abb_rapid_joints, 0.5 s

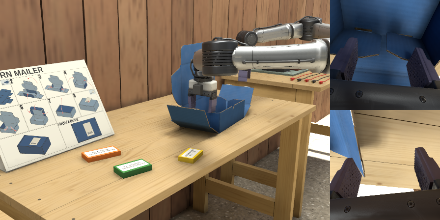R joints 98 47 -102 101 94 -82 43, 535 -243 144, 0 1 -100, 19 -98 -1, 80. L joints 89 34 -99 95 87 -81 -31, 552 151 88, 1 0 -100, -100 4 -1, 74. Torso joints 249. Camera -55 1379 451, 51 -82 -26, -85 -53 0
T_ROB_R: MoveAbsJ [97.6,46.9,-102.0,101.3,94.0,-82.2,42.7], vmax, fine, tool0;
T_ROB_R: g_MoveTo 80.5;
T_ROB_L: MoveAbsJ [88.6,33.8,-98.5,95.0,87.3,-80.5,-30.8], vmax, fine, tool0;
T_ROB_L: g_MoveTo 74.2;
Set_torso [248.5];

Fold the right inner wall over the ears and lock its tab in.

T_ROB_R: MoveAbsJ [92.4,50.4,-103.6,98.5,89.7,-78.0,50.3], vmax, fine, tool0;
T_ROB_L: MoveAbsJ [87.9,33.6,-98.7,94.5,87.5,-80.1,-31.2], vmax, fine, tool0;
